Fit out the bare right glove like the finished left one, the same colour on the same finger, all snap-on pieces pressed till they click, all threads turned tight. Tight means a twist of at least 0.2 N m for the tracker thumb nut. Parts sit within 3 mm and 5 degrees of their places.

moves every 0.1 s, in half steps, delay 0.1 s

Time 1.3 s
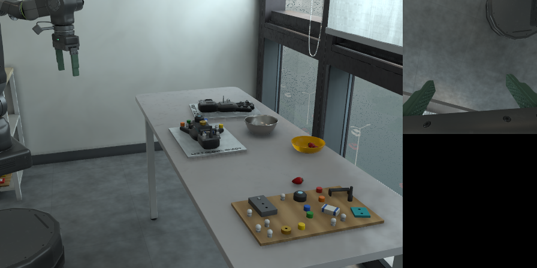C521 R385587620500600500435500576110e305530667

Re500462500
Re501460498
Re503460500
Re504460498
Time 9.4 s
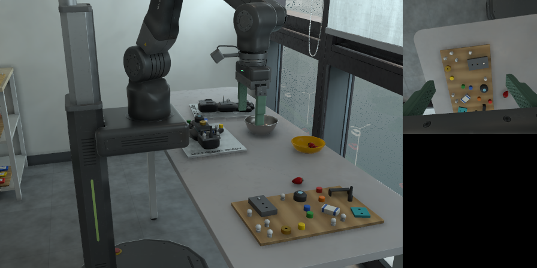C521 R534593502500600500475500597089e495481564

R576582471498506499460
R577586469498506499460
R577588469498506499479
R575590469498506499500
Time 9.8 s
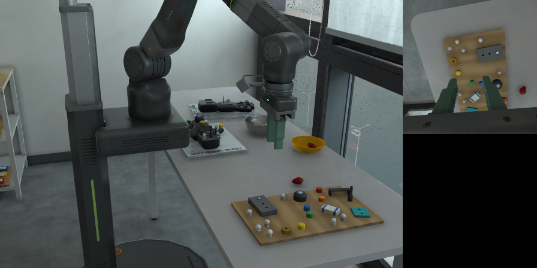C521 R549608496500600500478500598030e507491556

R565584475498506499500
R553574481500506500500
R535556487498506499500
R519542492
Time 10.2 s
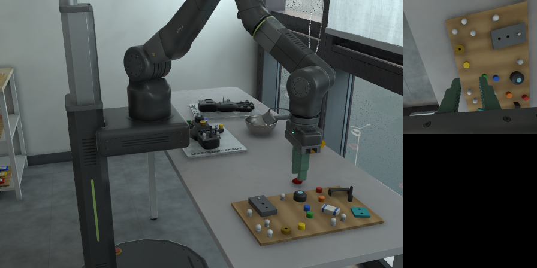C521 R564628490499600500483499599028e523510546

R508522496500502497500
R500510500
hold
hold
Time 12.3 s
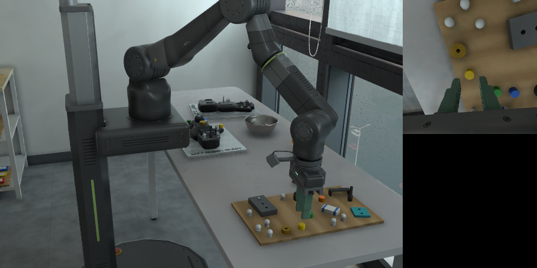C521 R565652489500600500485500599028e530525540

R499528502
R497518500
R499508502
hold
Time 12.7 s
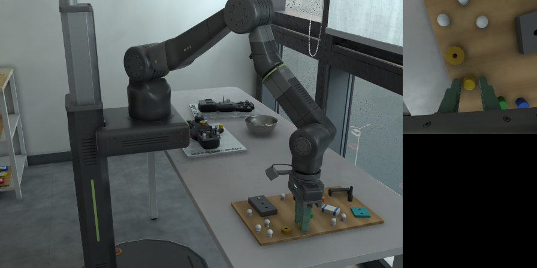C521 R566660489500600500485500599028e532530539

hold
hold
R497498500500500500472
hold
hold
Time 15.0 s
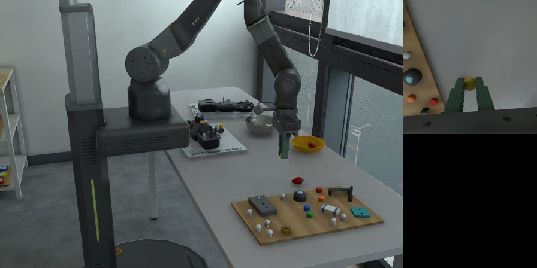C521 R564641564500600499485501599016e532499587

R487490637
R489492638
R487494637
R487494637
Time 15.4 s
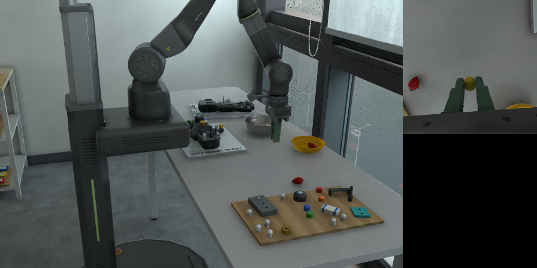C521 R563639593500600499485501599016e529495607

R484494637
R486496639
R484496637
R484496637
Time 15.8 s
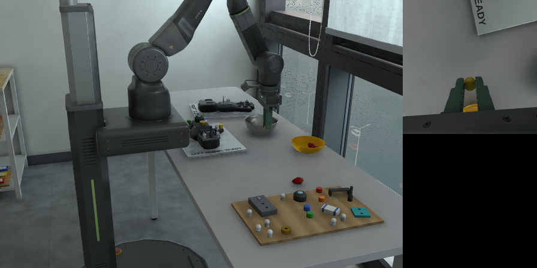C521 R560638622500600499485501599016e524494627

R483498636
R481498638
R481498638
R480500636
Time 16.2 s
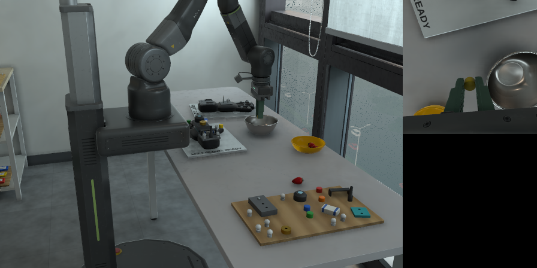C521 R556638651500600499485501599016e517496644

R478500635
R478500635
R478500635
R475500636
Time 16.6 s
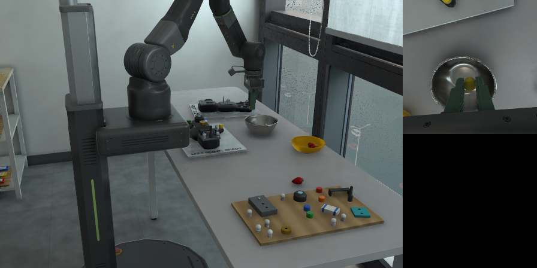C521 R551638680500600499485501599016e509500659

R474502634
R472502633
R471502632
R471502632
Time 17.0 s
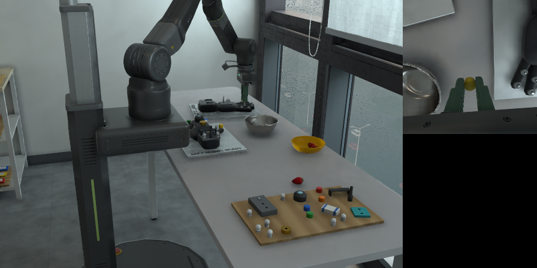C521 R546639709500600499485501599016e502507673

R469504631
R469506631
R467506629
R468508622
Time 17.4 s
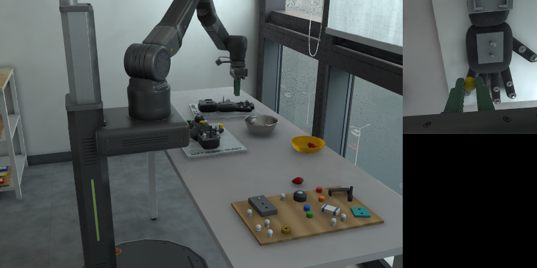C521 R540640738500600499485501599016e496519685

R469510611
R477512588
R483512560
R491510534
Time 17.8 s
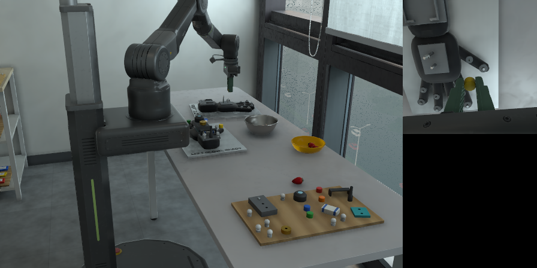C521 R534643762500600499485501599016e491534696

R496506512
hold
R498500499
hold
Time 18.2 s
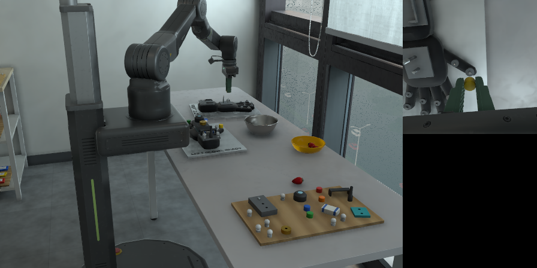C521 R533645766500600500485500599016e491539698

hold
hold
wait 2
R499496494
hold
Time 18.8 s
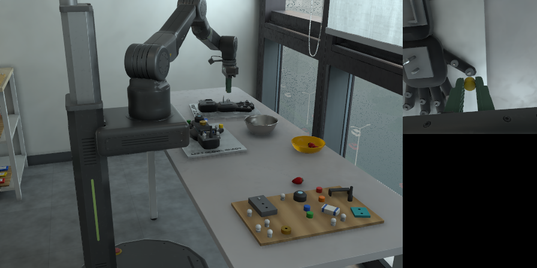C521 R533645767500600500485500599016e491539698

hold
hold
R497514498
R496528499500498500500
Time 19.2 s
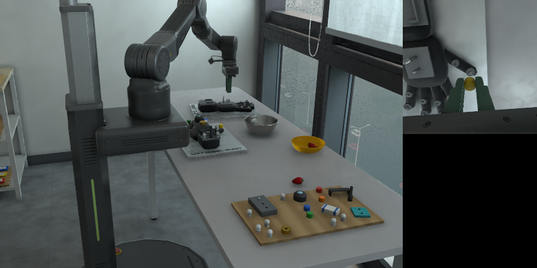C521 R533645766500600500485500599016e491539698

R497532500
R498526499
R500520497
R500514497
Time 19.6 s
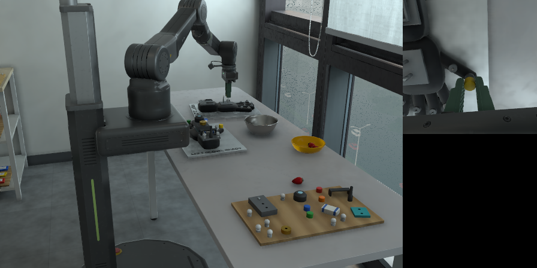C521 R532651766500600500484500599016e491543699

R498518499
R497522498
R500524497
R500528497
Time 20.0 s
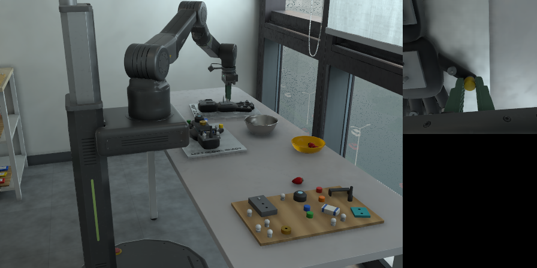C521 R532654766500600500484500599016e491545700

R500530497
R500528497
R500512497
R500498497
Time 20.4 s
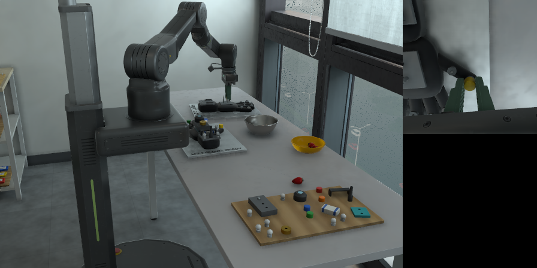C521 R532654766500600500484500599016e491546700

R500494497
hold
hold
R498494499500500500512
hold
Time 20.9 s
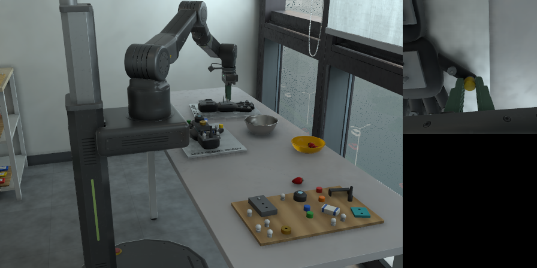C521 R532654766500600500484500599016e491545700

hold
hold
R499486494
R501462488500498500500
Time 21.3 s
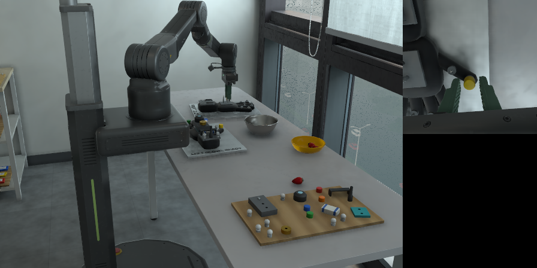C521 R532653767500600500484500599028e491544700

R508446461500494500500
R519448421500494500500
R526460388500494500500
R528472373500492500500
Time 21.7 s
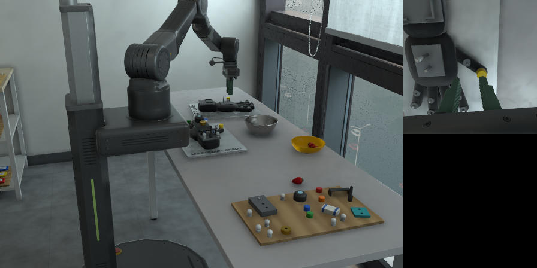C521 R534644758500600500481500598028e492532695

R528480367500492500500
R528484367499492502500
R528488367499492502500
R528492367498490499500
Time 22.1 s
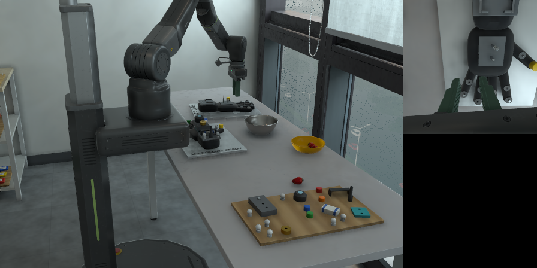C521 R541640727499600500475500597028e499512679

R528492367498490499500
R528492367500490500500
R526494366500490500500
R526496366498490499500
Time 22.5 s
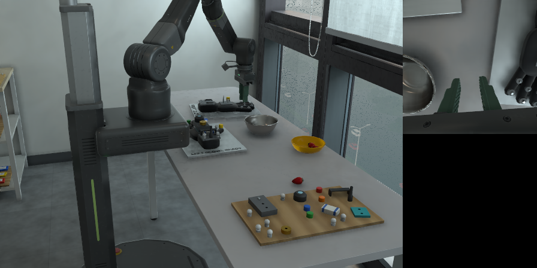C521 R547638703500600500469499595028e504505669

R525496367498490499500
R523498366499488502500
R523500366499488502500
R523500366498488499500
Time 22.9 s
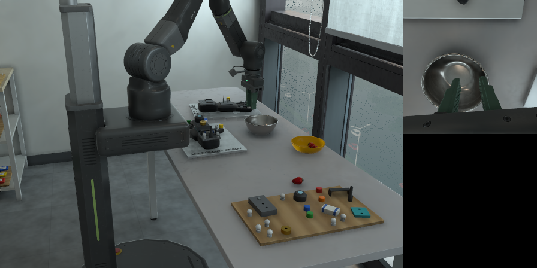C521 R552638675500600500461499592028e511499656

R522500365498488499500
R522500365498488499500
R523500366500490500500
R521502366500490500500
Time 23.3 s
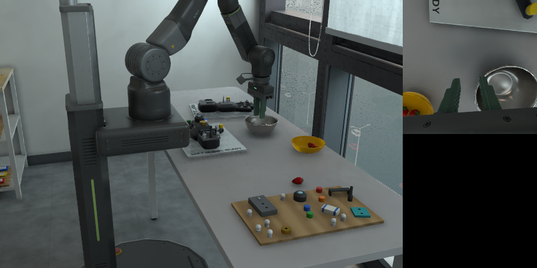C521 R557638646500600500453500588028e519495641

R521504366498488499500
R521504366498488499500
R521504366498488499500
R519506365498488499500
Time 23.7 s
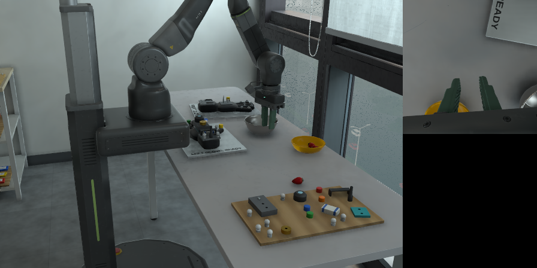C521 R562639618500600501446499584028e526495623

R518506367497490500500
R518506367497490500500
R518508367498490499500
R519508365498490499500
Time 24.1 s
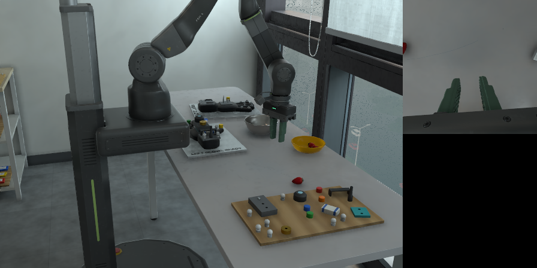C521 R566641586500600500438500579028e532498599

R518510367500490500500
R517510368500490500500
R515512367497490500500
R515512367497490500500
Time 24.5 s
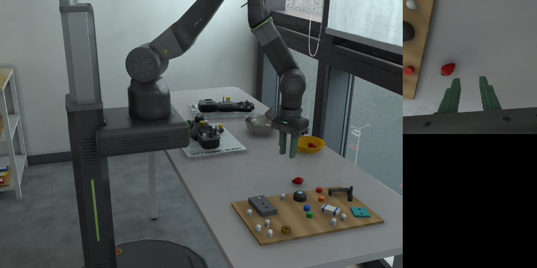C521 R569643561500600501433499574028e534502585

R514516369498492499500
R514518369498492499500
R510520376498492499500
R509522391498494499500
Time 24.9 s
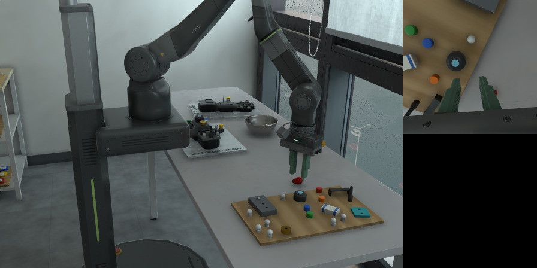C521 R573647529500600500428499569028e535513562

R506524414498494499500
R504526442498494499500
R502522471
R499512492
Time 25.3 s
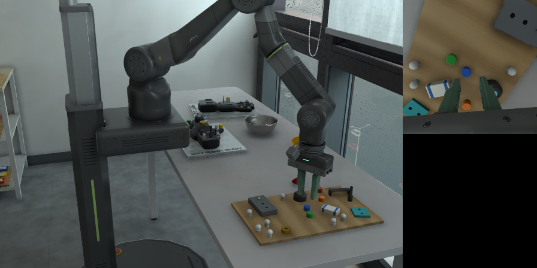C521 R574653512500600500425500566028e536521554

R498504499
hold
hold
hold
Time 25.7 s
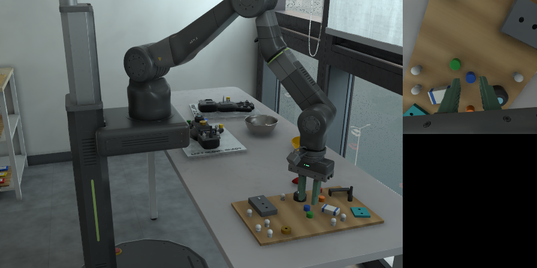C521 R574654511500600500425500566028e537521553

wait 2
R498498503
R498498506
R499498504500498500500
hold
R497498500
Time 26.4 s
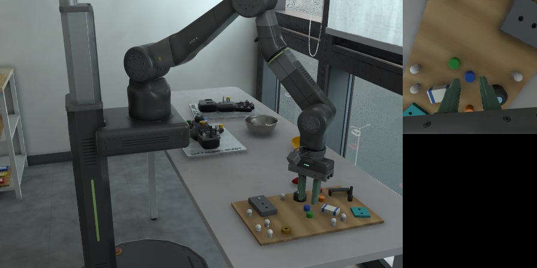C521 R574654512500600500424500565028e537521554

hold
R497506500
R497522500
R497530500
R499526502
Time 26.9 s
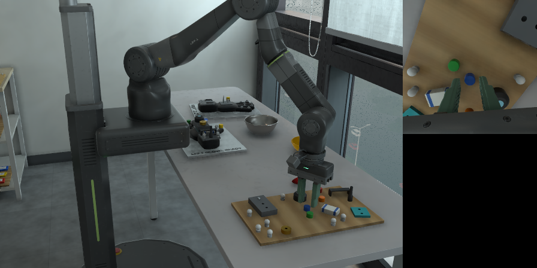C521 R574658512500600500424500565028e538524553

R499514502
hold
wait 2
R497498500500502500472
hold
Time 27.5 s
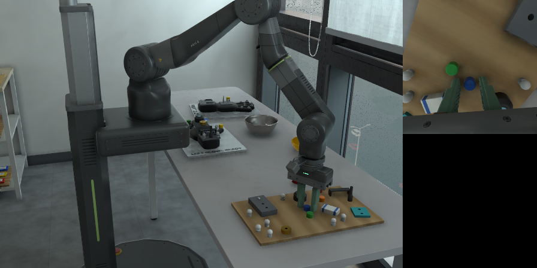C521 R574660512500600500424500565028e539525552

R499498502500500500500
hold
hold
hold
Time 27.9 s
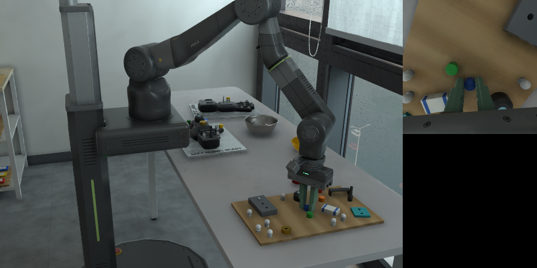C521 R574660512500600500425500566016e539526552

R498482503500502500500
R498456506500504500500
R494442533500506500500
R491444577500506500500
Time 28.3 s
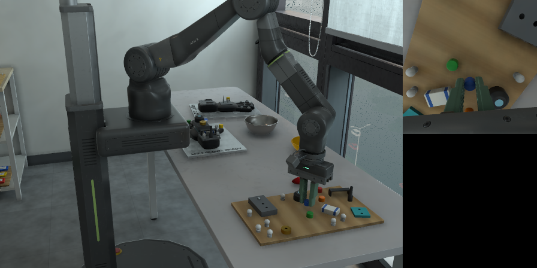C521 R574655513500600500426500567016e538522553

R490456614500506500500
R489468631500508500500
R488478635500508500500
R487482637500508500500
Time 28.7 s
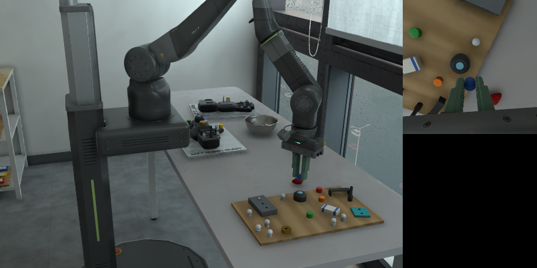C521 R572646537500600499430500571016e536510567

R487484637502510501500
R487486637502510501500
R487488637503510500500
R487490637501510498500
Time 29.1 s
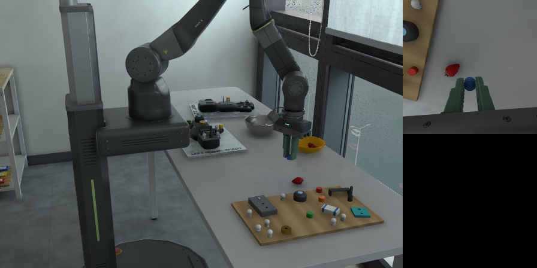C521 R570643570500600500436500576016e535501591

R487492637500512500500
R487494637500512500500
R487494637502512501500
R489494638503512500500
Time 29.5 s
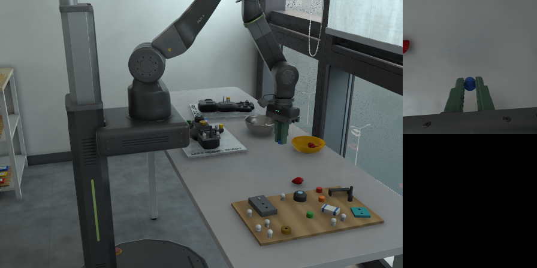C521 R568642595500600499442501581016e533499606

R489494638503512500500
R489496638501512498500
R489498638500512500500
R489498638502512501500
